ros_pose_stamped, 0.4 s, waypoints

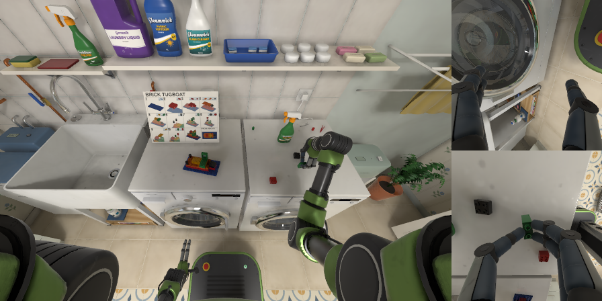R 548 -389 944, 0 0 -100, -100 -8 0, 9, tips 0 -11 144, 12 15 146, -12 15 146. L 202 220 512, 72 0 -69, -69 0 -72, 126, tips 0 75 145, 12 -74 147, -12 -74 147. Base. Head 0 52. Camera 107 -1 1595, 62 0 -78, 0 -100 0
right_pose: {position: {x: 0.5480, y: -0.3891, z: 0.9443}, orientation: {x: 0.736, y: -0.677, z: 0.000, w: 0.002}}
right_gripper: {position: 0.0091}
right_thumb: {thumb_x: 0.0000, thumb_y: -0.0113, thumb_z: 0.1439}
right_index: {index_x: 0.0115, index_y: 0.0150, index_z: 0.1461}
right_middle: {middle_x: -0.0115, middle_y: 0.0149, middle_z: 0.1462}
left_pose: {position: {x: 0.2023, y: 0.2198, z: 0.5117}, orientation: {x: -0.650, y: 0.651, z: -0.275, w: 0.277}}
left_gripper: {position: 0.1261}
left_thumb: {thumb_x: 0.0000, thumb_y: 0.0751, thumb_z: 0.1455}
left_index: {index_x: 0.0115, index_y: -0.0741, index_z: 0.1465}
left_middle: {middle_x: -0.0115, middle_y: -0.0741, middle_z: 0.1465}
base: {forward: 0.0000, left: 0.0000, turn_left: 0.000}
head: {pan: 0.001, tilt: 0.899}

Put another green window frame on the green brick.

right_pose: {position: {x: 0.5480, y: -0.3891, z: 0.9695}, orientation: {x: 0.736, y: -0.677, z: 0.000, w: 0.002}}
right_gripper: {position: 0.0000}
right_thumb: {thumb_x: 0.0000, thumb_y: 0.0130, thumb_z: 0.1307}
right_index: {index_x: 0.0115, index_y: -0.0070, index_z: 0.1361}
right_middle: {middle_x: -0.0115, middle_y: -0.0071, middle_z: 0.1362}
left_pose: {position: {x: 0.2023, y: 0.2200, z: 0.5116}, orientation: {x: -0.650, y: 0.651, z: -0.276, w: 0.277}}
base: {forward: 0.0000, left: -0.0001, turn_left: -0.001}
